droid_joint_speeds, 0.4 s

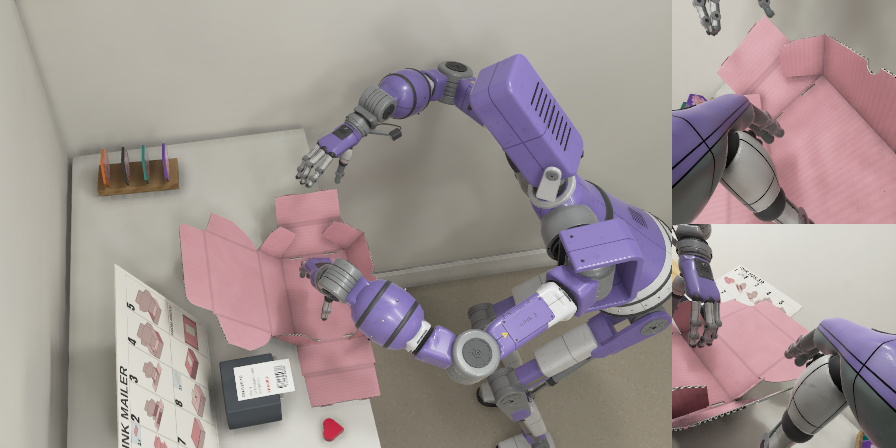R joints 88 72 -39 117 81 -39 6, 574 -207 148, 44 32 -84, 68 49 54, 96, tips 15 -12 123, 21 106 124, 4 106 125, -12 107 121. L joints 115 31 -65 76 98 -72 -49, 623 57 68, 18 -2 -98, -5 100 -3, 95, tips 15 7 124, 21 -102 125, 4 -103 125, -12 -104 122. Torso joints 291. Base. Camera 770 1112 1559, -11 -64 -76, -99 16 1

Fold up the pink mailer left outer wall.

[0.46, -0.39, -0.03, -0.27, 0.29, -0.61, -0.45, 0.00, 0.000, 0.000, 0.000, 0.000, 0.000, 0.000, 0.000, 0.000, 0.000, 0.000, 0.000, 0.000, 0.09, 0.34, 0.05, 0.27, 0.20, 0.01, 0.66, 0.41, 0.000, -0.030, 0.001, 0.000, 0.037, 0.001, 0.000, 0.037, 0.000, 0.000, 0.034, 0.000, -0.002, 0.000, 0.000, 0.000]
